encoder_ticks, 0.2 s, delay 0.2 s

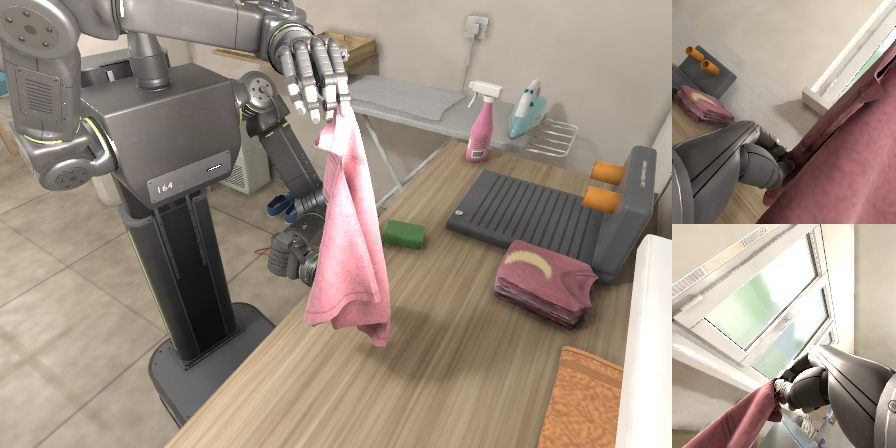R joints 152 -1 -126 86 68 -81 103, 587 -16 467, 70 -33 -64, 58 -27 77, 0, tips 18 47 100, 19 54 108, 5 37 102, -10 39 102, -23 41 92. L joints 33 11 -50 102 -50 -64 148, 617 16 149, 87 -50 -3, -49 -85 -18, 0, tips 17 -42 101, 19 -49 106, 6 -41 103, -10 -40 102, -23 -41 92. Torso joints 705. Base. Camera 893 -312 647, -56 55 -62, 70 72 0
3775,2031,616,3022,2825,1126,3220,0,18,47,100,19,54,108,5,37,102,-10,39,102,-23,41,92,2419,2173,1478,3203,1477,1319,3731,0,17,-42,101,19,-49,106,6,-41,103,-10,-40,102,-23,-41,92,705,0,0,2048

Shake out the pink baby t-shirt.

3780,2066,618,3055,2817,1147,3216,0,20,76,76,15,19,90,4,31,98,-10,39,102,-23,41,92,2433,2233,1491,3262,1572,1337,3646,0,20,-74,76,16,-21,92,4,-34,98,-10,-41,102,-23,-42,92,705,0,0,2048
